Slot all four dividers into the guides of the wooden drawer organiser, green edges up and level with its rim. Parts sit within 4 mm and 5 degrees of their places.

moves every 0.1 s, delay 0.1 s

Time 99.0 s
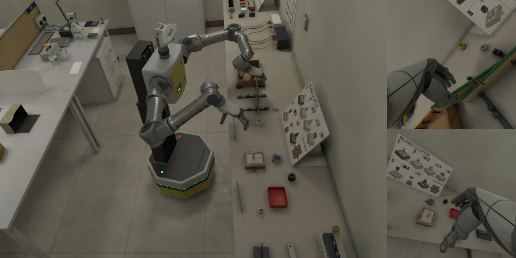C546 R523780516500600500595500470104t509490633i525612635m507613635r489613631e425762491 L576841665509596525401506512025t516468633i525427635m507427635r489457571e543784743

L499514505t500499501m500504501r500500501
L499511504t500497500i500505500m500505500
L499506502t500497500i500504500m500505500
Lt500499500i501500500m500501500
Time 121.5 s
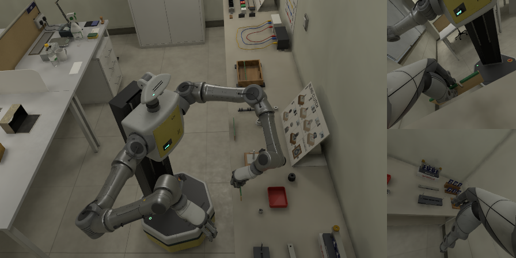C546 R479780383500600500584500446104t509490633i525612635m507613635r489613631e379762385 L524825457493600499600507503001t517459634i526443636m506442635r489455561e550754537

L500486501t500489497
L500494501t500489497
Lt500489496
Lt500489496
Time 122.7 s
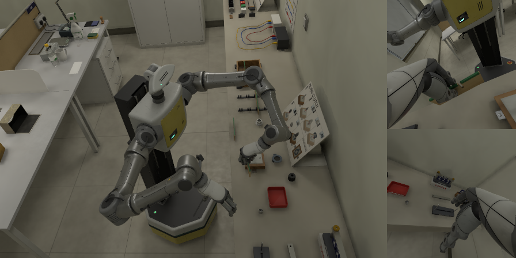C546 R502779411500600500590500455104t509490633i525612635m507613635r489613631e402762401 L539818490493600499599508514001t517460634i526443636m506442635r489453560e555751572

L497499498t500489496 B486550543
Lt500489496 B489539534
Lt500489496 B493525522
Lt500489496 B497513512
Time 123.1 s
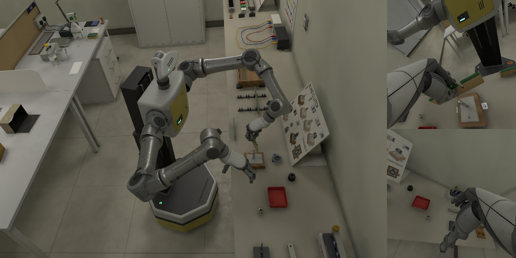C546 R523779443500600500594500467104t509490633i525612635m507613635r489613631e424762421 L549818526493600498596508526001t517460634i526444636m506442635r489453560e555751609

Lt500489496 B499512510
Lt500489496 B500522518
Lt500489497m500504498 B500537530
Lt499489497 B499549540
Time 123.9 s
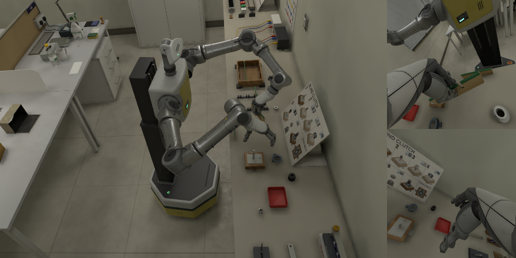C546 R552779491500600500599500483104t509490633i525612635m506613635r489613631e458762452 L564818577493600496590508542001t517460634i526444636m506442635r489453560e555751660

Lt499489496 B499541535
Lt499489496 B499528524
Lt499489496
Lt499489496
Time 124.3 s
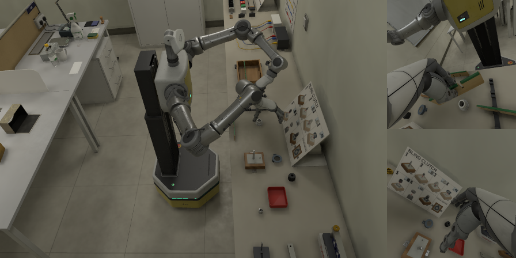C546 R565779519500600500600500493104t509490633i525612635m506613635r489613631e476762473 L568818606493600496586508551001t517460634i526444636m506442635r489453560e552751689

Lt499489496
Lt499489496
Lt499489496
Lt499489496
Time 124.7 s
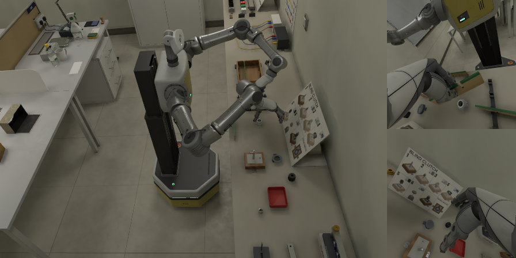C546 R565780520500600500600500493104t509490633i525612635m506613635r489613631e476762474 L568818607494600496585507551001t517460634i526444636m506442635r489453560e551751690

Lt499489496
Lt499489496
Lt499489496
Lt499489496i498506497
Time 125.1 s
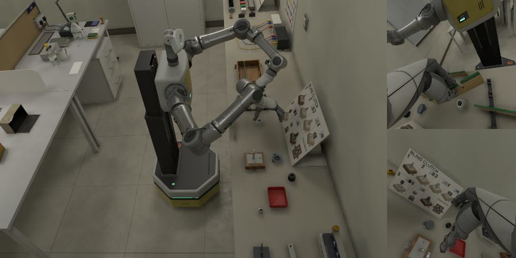C546 R565780521500600500600500494104t509490633i525612635m506613635r489613631e476762474 L568818609494600496585507551001t517460634i526444636m506442635r489453560e551751690

Lt499489496
L499499507500502500500t499489496
L498499514500506500500t499489497
L498499525500512500500t499489497
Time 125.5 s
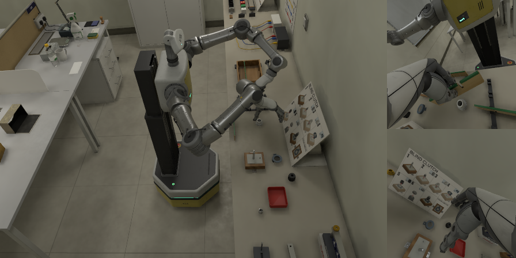C546 R565780521500600500600500493104t509490633i525612635m506613635r489613631e476762474 L568818608494600496586507551001t517460634i526444635m506442635r489453560e551751691

L498499535500517500500t499489497
L499499545500521500500t498489496
L498499553500525500500t498489496
L498499557501527500500t498489496m500504498
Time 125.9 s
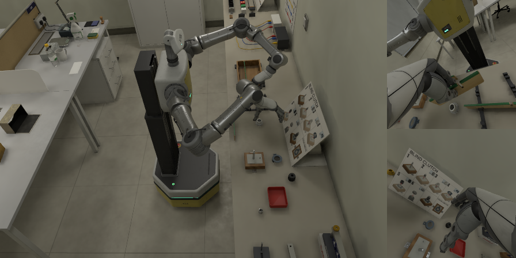C546 R565780521500600500600500494104t509490633i525612635m506613635r489613631e476762474 L568818622493600497595507530001t517460634i526444635m506442635r489453560e551751696

L498499558501528500500t498489497e495494515
L498499558501528500500t498489497e494491515
L498499558501528500500t498489496
L498499558502528500500t498489496
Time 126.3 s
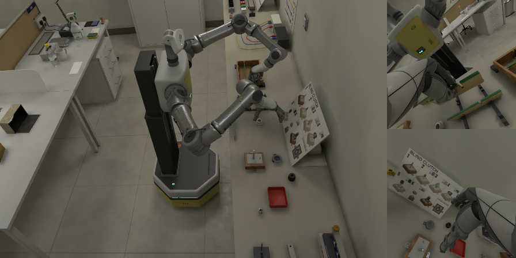C546 R565780521500600500600500494104t509490633i525612635m506613635r489613631e476762474 L568818645493600499599507492001t517460634i526444635m507442635r489453560e548748705

L498499558502528500500t498489496
L498499559502529500500t498489496e487482518
L498499558501528500500t498489496e485479518
L497498558501528500500t498489496e483483522
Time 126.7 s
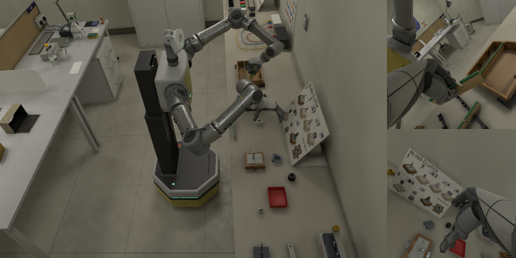C546 R565780521500600500600500494104t509490633i525612635m506613635r489613631e476762474 L569818666494600502591506458001t517460634i526444635m507442635r489453560e543743715

L497498558501528500500t498489497e481489528
L498499559502528500500t498489497e479491530
L498500559502528500500t498489496e477491530
L498504558501528500500t498489496e475494531
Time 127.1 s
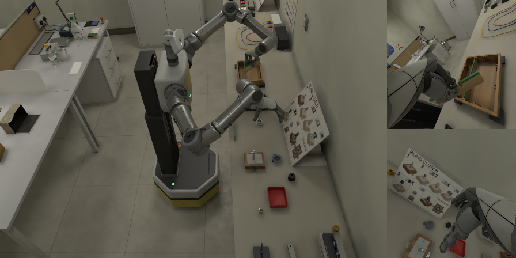C546 R565779521500600500600500494104t509490633i525612635m506613635r489613631e476762474 L569818693496600504564506423001t517460634i526444635m507442635r489453560e535737727

L498510556501527500500t498489496e474498532
L497519553501525500500t498489496e476504530
L498528549501523500500t498489496e479510528
L498532542501520499500t498489496e482515526
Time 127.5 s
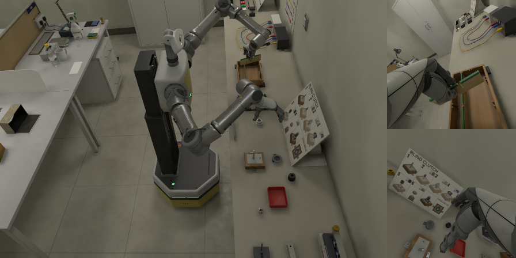C546 R565779521500600500600500494104t509490633i525612635m506613635r489613631e476762474 L569821713497600506534506406001t517460634i526444635m507442635r489453560e524735741

L498530534501517499500t497489496
L498525525500512499500t497489496
L498518517500509499500t497489496
L499511511t497489496i499506498
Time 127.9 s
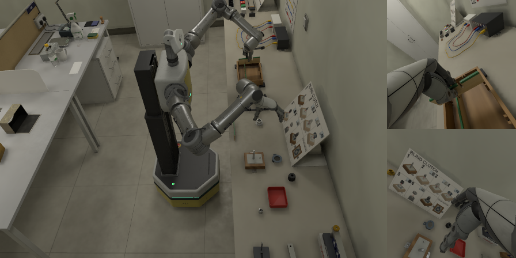C546 R565779522500600500600500494104t509490633i525612635m506613635r489613631e476762474 L569835730499600506507507400001t517460634i526444635m507442635r489453560e518741750

Lt497489496
L499500501500501500500t497489497
Lt497489497
Lt497489496
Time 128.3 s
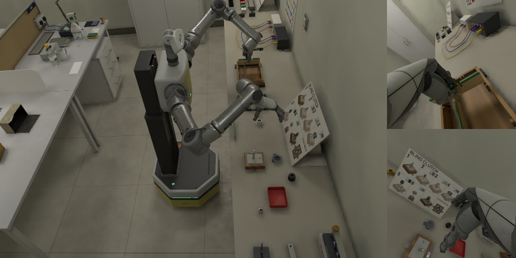C546 R565779521500600500600500493104t509490633i525612635m506613635r489613631e476762474 L569838733500600507502507400001t517460634i526444636m507442635r489453560e516742752

Lt497489496
L499501500501499499500t497489496
L499504500t497489496
L499506500501499499500t497489496
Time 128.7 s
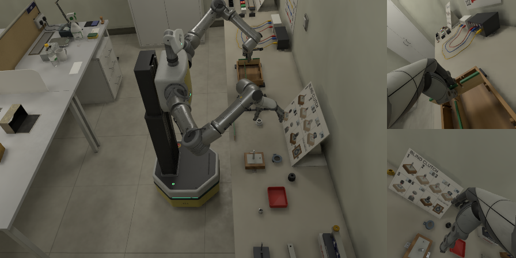C546 R565779521500600500600500494104t509490633i525612635m506613635r489613631e476762474 L569838733500600507502507400001t517460634i526444636m507442635r489453560e517742752

L499505501t497489496
L499505501t497489497i498506498
L498506500t497489497
L498506500t497489496
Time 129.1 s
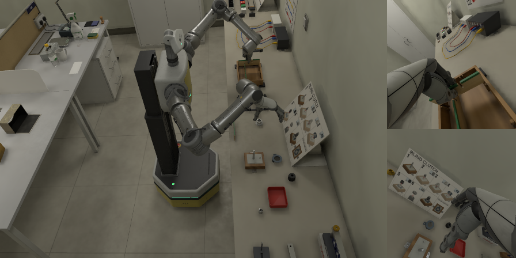C546 R565779521500600500600500494104t509490633i525612635m506613635r489613631e476762474 L569841733501600508503508400001t517460634i526444636m507442635r489453560e518743751

L499507500t497489496
L499507500t497489496
L499506500t497489496
L499503500t497489496
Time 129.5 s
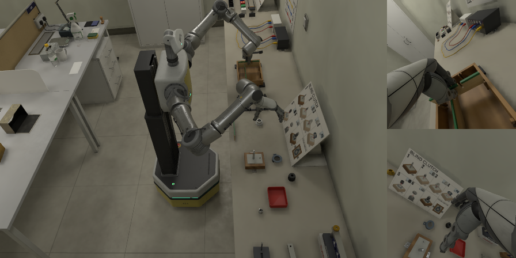C546 R565779521500600500600500493104t509490633i525612635m506613635r489613631e476762474 L568844733501600508503508400001t517460634i526444636m507442635r489453560e519745751

Lt497489496
Lt497489496
Lt497489496
Lt497489496
L500501501t497489496
L500503501500500499500t497489497
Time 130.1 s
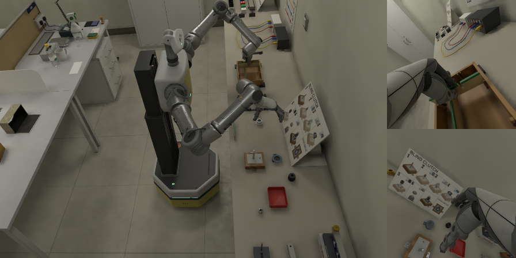C546 R565779521500600500600500493104t509490633i525612635m506613635r489613631e476762474 L568845733501600508503508400001t517460634i526444636m507442635r489453560e520745750

L500505501t497489497
L499506500500500499500t497489496
L499507500t497489496
L499509500t497489496
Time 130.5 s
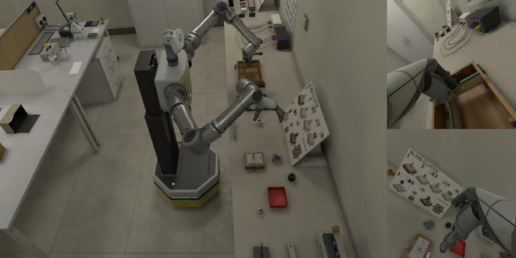C546 R565779521500600500600500493104t509490633i525612635m506613635r489613631e476762474 L569847733501600508503508400001t517460634i526444636m507442635r489453560e520746750

L499510501t497489496
L498511500t497489496
L498510500t497489496
L499508500t497489496
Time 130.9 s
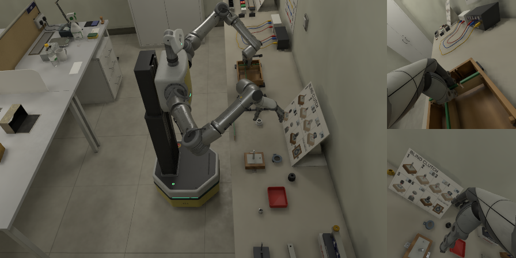C546 R565779521500600500600500493104t509490633i525612635m506613635r489613631e476762474 L569852733502600508503508400001t517460634i526444636m507442635r489453560e522749750

L499505501t497489496
Lt497489496
Lt497489497
Lt497489497
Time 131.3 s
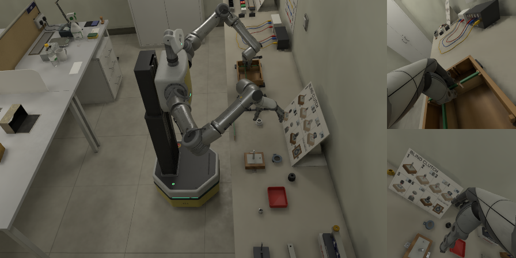C546 R565779521500600500600500494104t509490633i525612635m506613635r489613631e476762474 L569854733502600508503508400001t517460634i526444636m507442635r489453560e523750749

Lt496489497
Lt498494498i499503499m500502499
Lt500500499i500501500m500501500
Li500499500m500499500
Lt500501500
L499500500i500499500m500498500
Lt500501500i500498500
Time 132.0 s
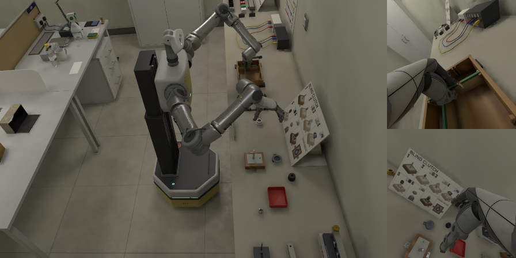C546 R565780521500600500600500493104t509490633i525612635m506613635r489613631e476762474 L569854733502600508503508400003t517462634i526443636m507441635r489453560e523750749

Lt499504500i500495500m500496500
Lm500496500
Li500495500m500496500r500502504
Lt500500501i500495500r500501505
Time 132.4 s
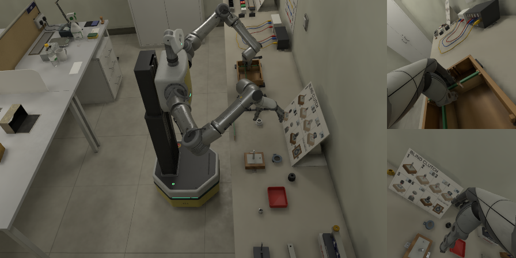C546 R565779521500600500600500494104t509490633i525612635m506613635r489613631e476762474 L569854733502600508503508400012t516466634i526438636m507437635r489453560e523750749

L499495500t500501500i500495499m500496500r500501506
L499487500t500503500i500495500m500495500r500501506
L499477497500502500500t500502500i500497500m500497500
L500469491500505500500t499505500i500495500m500495500r500501504e493481499
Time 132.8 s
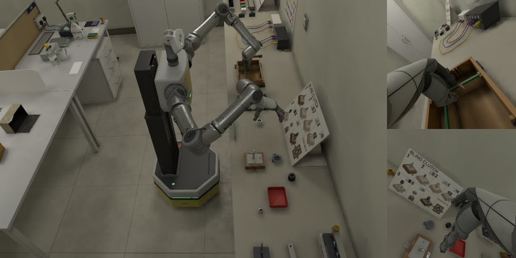C546 R566780521500600500600500493104t509490633i525612635m506613635r489613631e476762474 L569852733502600508503508400018t516467634i526433635m507433635r489455567e522749750

L500470479500511500500t499506500i500494500m500494500r500501502
L501480462500519500500
L502490450500525500500
L503496447500528500500
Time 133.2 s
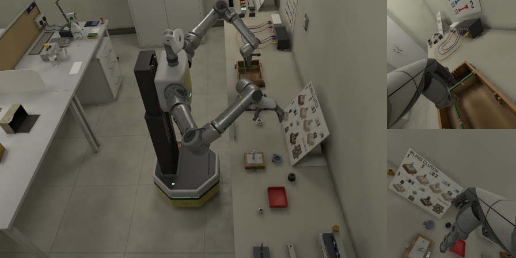C546 R565779521500600500600500493104t509490633i525612635m506613635r489613631e476762474 L569841721504600507482508402031t515473634i526426636m507426635r489456571e520742748

L502499447500528501500
L501499447500528501500e521495474
L501500446500528500500e521494473
L501499446500528500500e519496473
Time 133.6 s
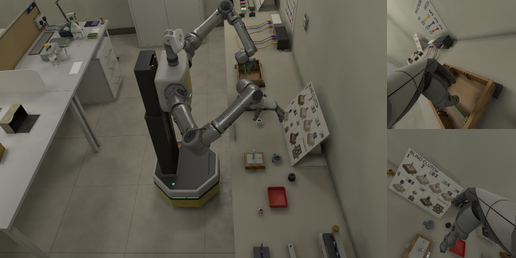C546 R566779521500600500600500494104t509490633i525612635m506613635r489613631e476762474 L570840699505600506445508417032t515474634i526426636m507425635r489457571e528740739

L502500447499528500500e517497474
L502499447499528500500
L502499447499528500500
L502500447499528500500
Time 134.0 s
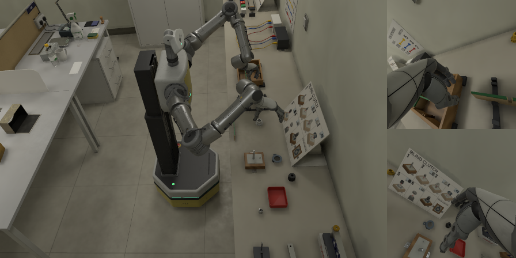C546 R565780521500600500600500493104t509490633i525612635m506613635r489613631e476762474 L571840676507600504417508445032t515474634i526426636m507425635r489457571e535738727

L502501447499528500500
L502502448499528500500
L502503452499526500500e510500477
L502505459499522500500
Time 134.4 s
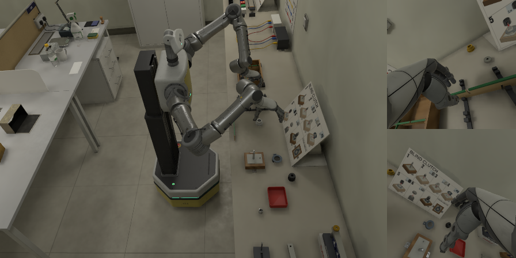C546 R565780521500600500600500493104t509490633i525612635m506613635r489613631e476762474 L571841654508600502402508482032t515474634i526426636m507425635r489457571e541738717

L501506469499517499500
L501505479498511499500
L501503488498507500500
L500502496499503500500
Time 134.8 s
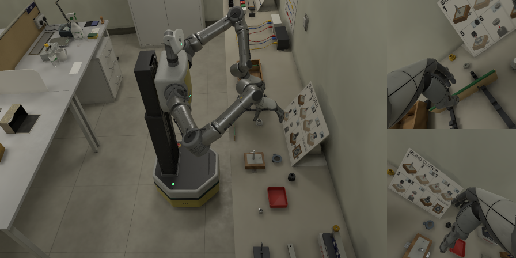C546 R565780521500600500600500493104t509490633i525612635m506613635r489613631e476762474 L572844641508600499400508504032t515474634i526426636m507425635r489457571e544739709

hold
hold
L499499501
L499502501t500498500i500501500
L499508501t501494499i499503500m500502500r500500499
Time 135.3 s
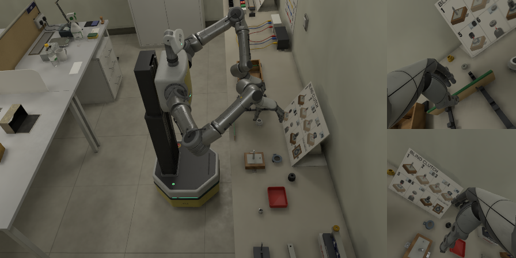C546 R565780521500600500600500494104t509490633i525612635m506613635r489613631e476762474 L572844641508600499400508506032t515474634i526426636m507425635r489457571e544739709

L499514502t500498500i500502500m500501500r500500501
L499516502t501496500i500504500m500504500
L499515501i500505500m500504500r500500501
L499514501t501496500i500506500m500504500
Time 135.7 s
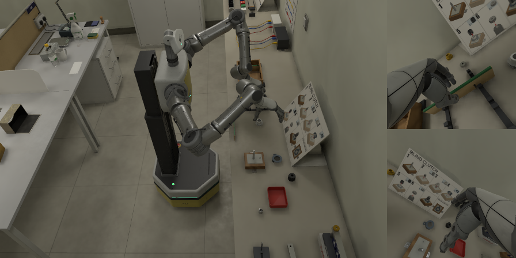C546 R565780521500600500600500493104t509490633i525612635m506613635r489613631e476762474 L572849641508600499400508506026t515470634i526428636m507427635r489457572e546743708

L499509501t501497500m500504500
L499504501t501497500m500504500
Lt500497499i500503499m500502499r500500499
Lt500501500i500501500m500501500
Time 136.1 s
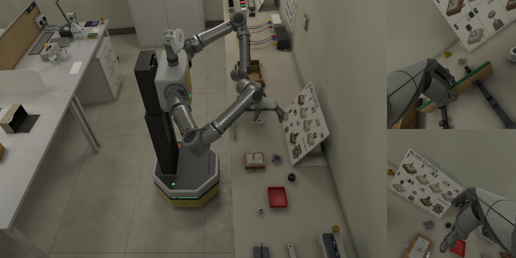C546 R565780521500600500600500494104t509490633i525612635m506613635r489613631e476762474 L572854641508600499400508506016t516466634i526434636m507433635r489457572e547747708

Lt500498500i500503500m500503500
Lt500498501i500504501
Lt500497500i500505500m500504500
Lt501496500i500506499m500504500
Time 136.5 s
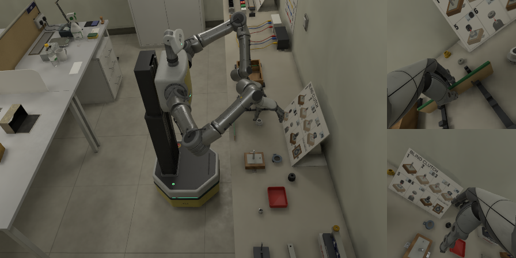C546 R565780521500600500600500493104t509490633i525612635m506613635r489613631e476762474 L572853641508600499400508506011t516464634i526437636m507436635r489457571e547747707

Lt501496500i500506499m500504500
Lt501496500m500504500
Lt500501500i499500500m500504500
Lm500504501
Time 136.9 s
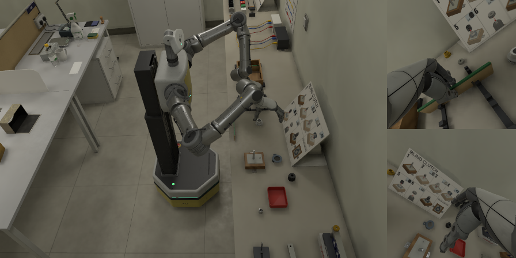C546 R565780521500600500600500493104t509490633i525612635m506613635r489613631e476762474 L572853641508600499400508506003t517461635i526442636m507441635r489457571e547747707

Lt501495499i499503499m500500499
Lt501489497i499506498m500501498r500500498
Lt502486496i499507498m499503497r500500497
Lt501488496r500500497
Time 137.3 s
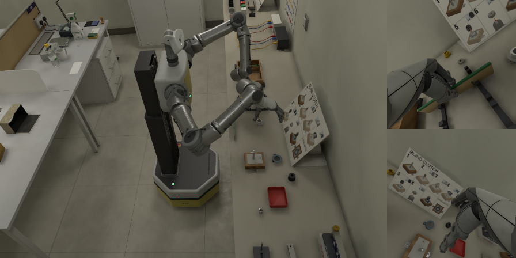C546 R565780521500600500600500493104t509490633i525612635m506613635r489613631e476762474 L572853641508600499400508506001t517460634i526443636m507442635r489456570e547747707

Lt501489496r500500497
L499495501t501489496i498507497r500500497
L499486501t501489496r500500497
L499473501t501489496r500499497
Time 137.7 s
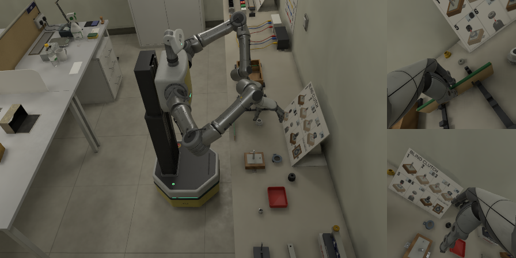C546 R565780521500600500600500494104t509490633i525612635m506613635r489613631e476762474 L572853641508600499400508506001t517459634i526443636m506442634r489456566e547747708

L499462501500499501500t501489497r500499497e487470505
L499461507500492501500t501489497r500499497e487471504
L499470517500481500500t501489497e491481502
L499483526500472500500t501489497r500499498e497492500
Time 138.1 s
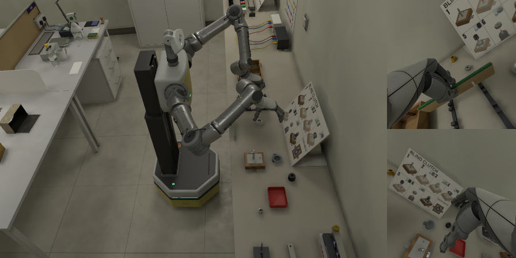C546 R565779521500600500600500493104t509490633i525612635m506613635r489613631e476762474 L572838642508600499400508498001t517459634i526443635m506442634r489455562e542736710

L500493529500467501500t501489496e501500496
L500498530500466501500t501489496r499498499
L500500529501465501500t501489496
L499500529501465500500t500489497
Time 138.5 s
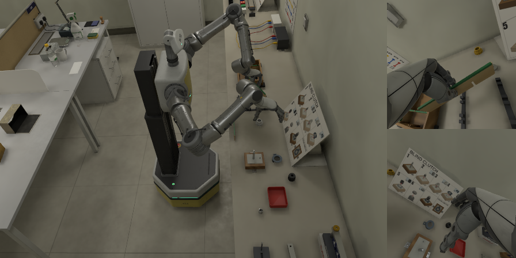C546 R566780521500600500600500493104t509490633i525612635m506613635r489613631e477762474 L572835654507600502411507454001t517459634i526443635m506442634r489454560e542734710

L499500529501466500500t500489497
L500500530501466500500t500489497
L500501531500466500500t500489496i498507497
L500501531500466500500t500489496e502509505
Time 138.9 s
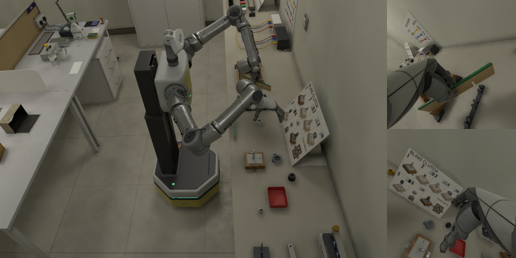C546 R565780521500600500600500493104t509490633i525612635m506613635r489613631e476762474 L573835666505600505443507418001t517459634i526443635m506442634r488453560e543737711

L500500531500465501500t500489496
L500500530500465501500t500489497
L500500530500466500500t500489497
L500500530501467500500t500489497
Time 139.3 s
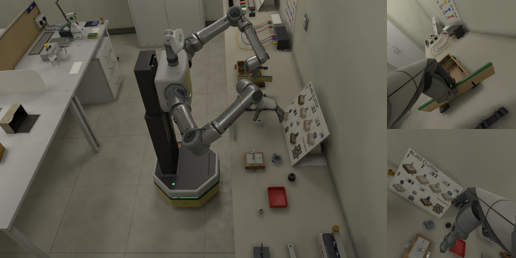C546 R565780521500600500600500493104t509490633i525612635m506613635r489613631e476762474 L573835678502600506489506401001t517459634i525443635m506442634r488453560e543741715

L500500530500466500500t500489496
L500500530500466500500t500489496
L499500530500466500500t500489496
L499500530500467500500t500489497
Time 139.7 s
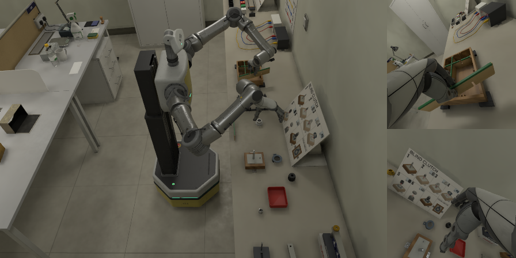C546 R565780521500600500600500494104t509490633i525612635m506613635r489613631e476762474 L574835690499600506537506407001t517459634i525443635m506442634r488453560e541746722

L500499530500467500500t500489497e494509515
L500499530500467500500t500489497
L500499530500467500500t500489496m500503499
L499500530500467500500t499489496
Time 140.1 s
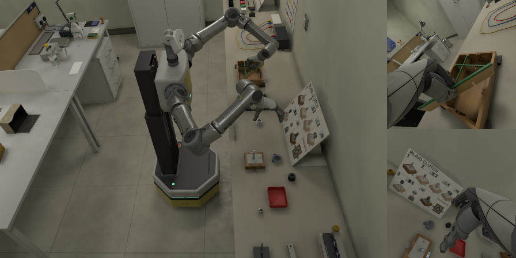C546 R565780521500600500600500494104t509490633i525612635m506613635r489613631e476762474 L574835702496600505576506435001t517459635i525443635m506442635r488453560e538749729

L499501531500467500500t499489496
L499502528500469500500t499489496
L500503524500473500500t499489496
L499504518500480500500t499489496
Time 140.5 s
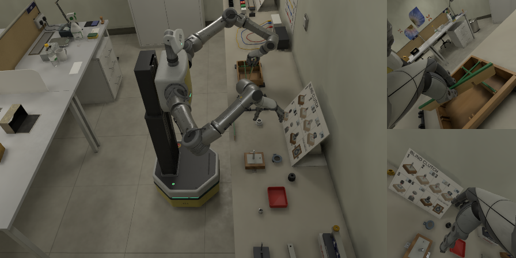C546 R565779521500600500600500494104t509490633i525612635m506613635r489613631e476762474 L574836713494600503596507472001t517459634i525443635m506442635r488453560e534754738

L499504513500486499500t499489496
L499503507500491499500t499489496
L499501503t499489497
Lt499489497
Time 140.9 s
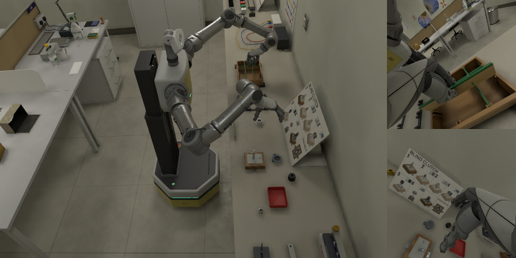C546 R565779521500600500600500493104t509490633i525612635m506613635r489613631e476762474 L574838718494600502600506495001t517459634i525443635m506442635r488453560e532757742

Lt499489497
Lt499489496
Lt499489496
L498499501499500500500t499489496
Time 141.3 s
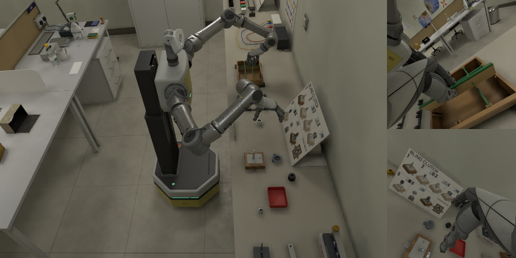C546 R565780521500600500600500493104t509490633i525612635m506613635r489613631e476762474 L574838718494600502600506495001t517459634i525443635m506442635r488453560e532757742

L497499502497498500500t499489496
L496499502495495501500t499489496
L496499502494494501500t498489497m500504498
L495499502493494501500t498489497
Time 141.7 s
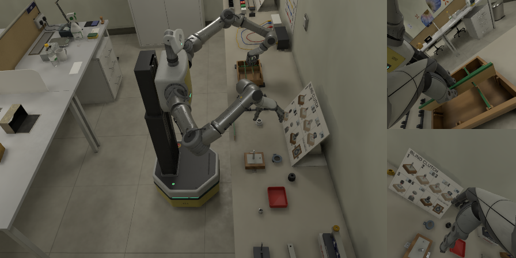C546 R565779521500600500600500494104t509490633i525612635m506613635r489613631e476762474 L574838719493600496600507499001t517459634i525443635m506442635r488453560e531758744

L495500503493494501500t498489496
L495501503493494501500t498489496
L495507502494495501500t498489496e498508504
L495514502494495501500t498489497e499510503
